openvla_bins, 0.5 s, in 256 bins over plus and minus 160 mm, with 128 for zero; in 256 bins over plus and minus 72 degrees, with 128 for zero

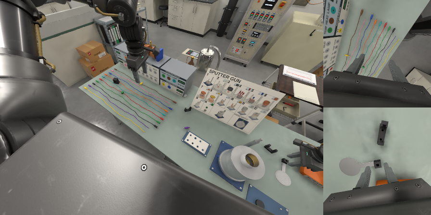R 709 290 590, 0 57 82, 54 -70 48, 38. L -104 -164 555, 1 56 83, -37 77 -52, 70. Base. Camera 1546, 0 -57 -82

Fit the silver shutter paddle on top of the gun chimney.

130 140 146 128 130 132 88 128 128 128 128 128 128 162 128 128 128
